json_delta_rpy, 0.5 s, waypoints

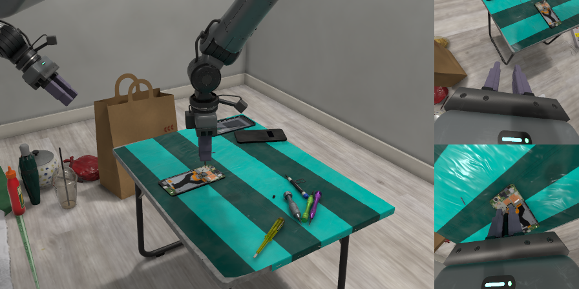R 183 -411 59, 0 0 -100, -97 -25 0, 13. L 319 -19 137, 3 -69 -72, -100 -4 0, 29. Base. Camera -843 -553 637, 88 10 -47, 11 -99 0

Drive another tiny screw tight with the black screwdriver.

{"right": {"position": {"x": -12.1, "y": 1.0, "z": 1.2}, "rotation": {"roll": 0.3, "pitch": -0.3, "yaw": 57.6}, "grip": 0.00}, "left": {"position": {"x": 0.0, "y": 0.1, "z": -0.1}}, "base": {"forward": -0.1, "left": -0.1, "turn_left": 0.0}}
